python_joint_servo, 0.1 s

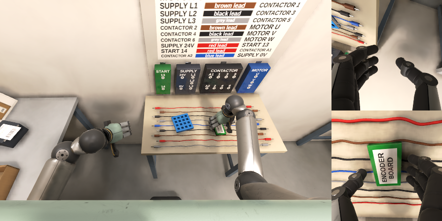R joints 16 5 13 78 -36 -90 -72, 562 -317 880, 8 -3 -100, -7 100 -3, 76, tips 0 -48 145, 23 47 147, 0 46 147, -23 46 147. L joints -15 25 -3 129 -44 -64 -14, 469 209 1011, 61 -11 -78, -11 97 -22, 33, tips 0 27 145, 23 -24 146, 0 -24 146, -23 -25 147. Torso joints 926. Base. Head 0 54. Camera 127 0 1643, 58 0 -81, 0 -100 0
right.servo_j([0.281, 0.082, 0.233, 1.358, -0.633, -1.563, -1.255])
right.gripper.move(0.076)
right.move_thumb(0.000, -0.048, 0.145)
right.move_index(0.023, 0.047, 0.147)
right.move_middle(0.000, 0.046, 0.147)
right.move_ring(-0.023, 0.046, 0.147)
left.servo_j([-0.259, 0.433, -0.061, 2.257, -0.765, -1.118, -0.236])
left.gripper.move(0.033)
left.move_thumb(0.000, 0.027, 0.145)
left.move_index(0.023, -0.024, 0.146)
left.move_middle(0.000, -0.024, 0.146)
left.move_ring(-0.023, -0.025, 0.147)
torso.move(0.926)
base.move(0.000, 0.000, 0.000)
head.move(-0.002, 0.949)

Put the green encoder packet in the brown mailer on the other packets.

right.servo_j([0.281, 0.102, 0.206, 1.319, -0.621, -1.518, -1.247])
right.move_index(0.023, 0.046, 0.147)
left.move_middle(0.000, -0.023, 0.146)
head.move(-0.004, 0.950)
